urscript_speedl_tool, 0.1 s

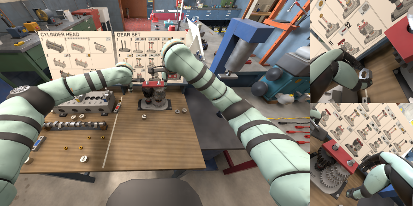R 49 315 413, 0 100 1, -2 -1 100, 56, tips 13 5 105, 18 73 106, 4 73 105. L -148 420 480, 1 100 1, 30 0 -95, 13, tips 13 -22 104, 13 -57 105, 5 -38 53. Base. Head -1 41. Camera 548, 0 75 66, 100 0 0

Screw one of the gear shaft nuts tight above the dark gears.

speedl(in_tool([-0.129, -0.129, 0.000, 0.00, 0.00, 0.00]), a=5) # right
rq_move(79) # right
set_thumb([0.000, 0.000, 0.000]) # right
set_index([0.000, 0.000, 0.000]) # right
set_middle([0.000, 0.000, 0.000]) # right
speedl(in_tool([0.105, 0.047, -0.212, -0.03, -0.01, -0.07]), a=5) # left
rq_move(255) # left
set_thumb([0.000, 0.000, 0.000]) # left
set_index([0.000, 0.000, 0.000]) # left
set_middle([0.000, 0.000, 0.000]) # left
set_base([0.000, 0.000, 0.00])
set_head([0.00, 0.00])
